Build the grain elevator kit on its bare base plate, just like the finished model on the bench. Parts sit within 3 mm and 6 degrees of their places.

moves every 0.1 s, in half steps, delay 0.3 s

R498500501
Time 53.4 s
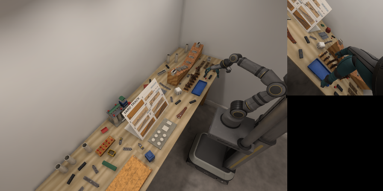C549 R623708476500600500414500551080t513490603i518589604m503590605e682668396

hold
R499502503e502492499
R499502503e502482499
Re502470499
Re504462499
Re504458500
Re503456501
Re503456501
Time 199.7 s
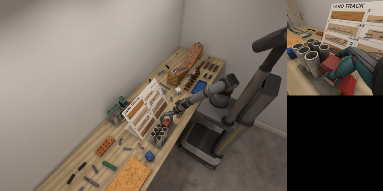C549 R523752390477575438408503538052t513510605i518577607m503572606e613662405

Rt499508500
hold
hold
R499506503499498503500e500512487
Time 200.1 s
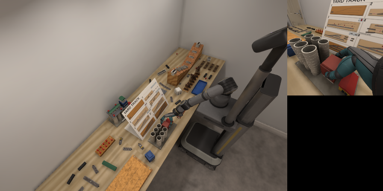C549 R523755391477575438408503538052t513510605i518577607m503572606e612664404

R499516503e495520481
R501522502
R501520502
R501518502
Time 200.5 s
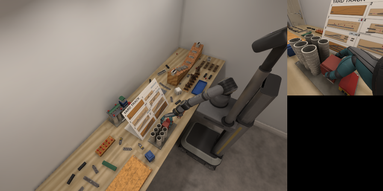C549 R523756391477574437407503538052t513509605i518577607m503572606e612665402

R501516502
R501512502
hold
hold
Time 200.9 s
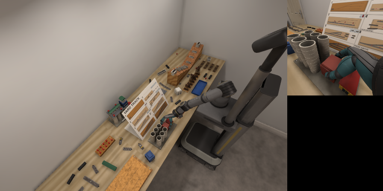C549 R523759391477574437407502537052t513509605i518577607m503572606e611668400

hold
Rt499505500m500495500
Rt500501500m500499500
Rt500499500i500501500m500501500
Rt500498500i500502500m500502500
Rt500498500i500503500m500502500
Rt500497500i500503499m500503500
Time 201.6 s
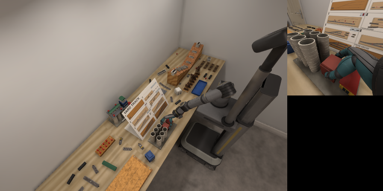C549 R523760391476574437407502538054t514508605i518577607m504573606e610669399

Rt500497500i500501500m500503500
R499498503t500495500i500503500m500504500
R499490503
R499472503t499495500i500504499m500503500
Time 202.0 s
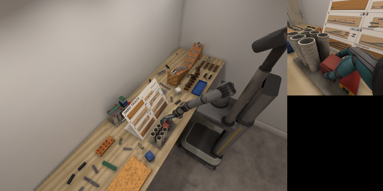C549 R523760391477574437407502537059t514506605i517578607m504576606e610669399

R489450506504504499500t499496499i500503498m500501499
R464428513511512496500i500503498
R449416530520524490500i500502499
R448416556529534485500
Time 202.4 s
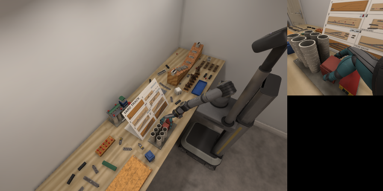C549 R523757391476575438408502538067t513501605i518581607m504579606e612666402

R466424568530536484500i500503498
R482440567525528486500i500503498
R496462546518518491500t500504501i500506499m500499501
R501482525509510495500t500501500i500507498m500500501
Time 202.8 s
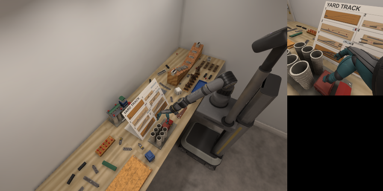C549 R515743399473584453415503553067t513499604i517579607m504579605e612657415

Ri500502498
Rt500498500
Rt500499500i500496500
Ri500497500
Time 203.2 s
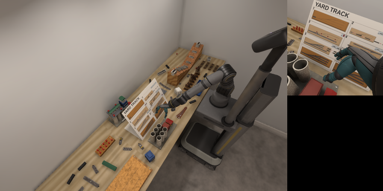C549 R514739405473589462420502560068t513501604i517584606m504579606e613654421

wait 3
R501500502
hold
hold
B497499500
B486495500
B470489500
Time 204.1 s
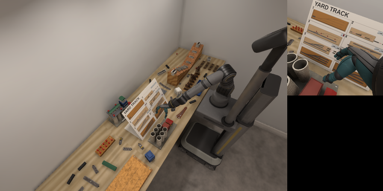C549 R514739404473589462420502561067t513500604i517579605m504579606e613654421

R507496502 B457484500
B451482500
B452483501
B460486501
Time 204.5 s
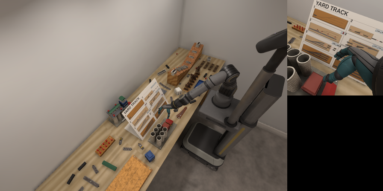C549 R525739402473589462420502561067t513500604i517579605m504579606e624654418

B474491500
hold
hold
hold
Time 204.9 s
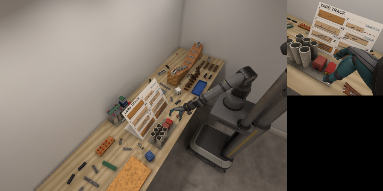C549 R543739396473589462420501560067t513500604i517579605m504579606e640654413

hold
hold
hold
hold
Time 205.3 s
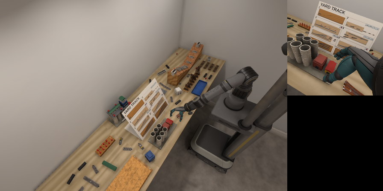C549 R542739396473589462420502560067t513500604i517579605m504579606e640654413

R507500529503504497500
R512502560507508495500
R520504593510514492500
R523504611513518489500
R527506635516520485500
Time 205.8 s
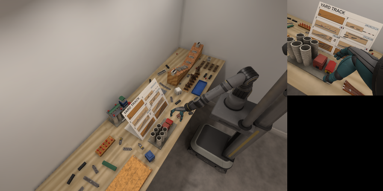C549 R542739398474589463421502561067t513500604i517579605m504579606e641653414

R531508651518522485500
R533508661519524482500
R534508665519526482500
R532508665516526481500
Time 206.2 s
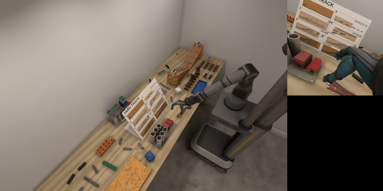C549 R547740418476593473428502569067t513500604i517579605m504579606e642651420

R532510665516526481500
R532510665516524479500
R532510663516524479500
R533510661514524480500
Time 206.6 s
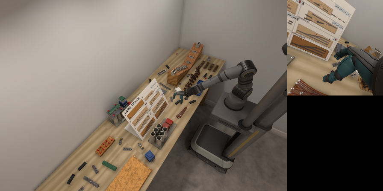C549 R553742447484598486439501580067t513500604i517579605m504579606e641651425

R530512649512522481500
R523526611510516486500
R512538566505510492500
R506534528
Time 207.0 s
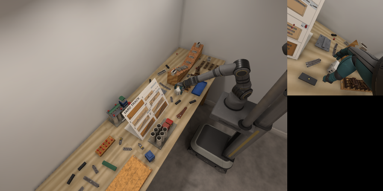C549 R559744475495600496452501588066t513500604i517579605m504579606e635653431

R502516510502502499500
hold
hold
R500500500
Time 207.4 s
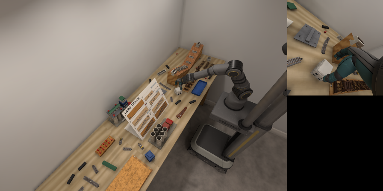C549 R561750487500600499457500590067t513500604i517579605m504579606e629657432

hold
R500508500
R500520500500502500500
R502536499500504500500
R500550500
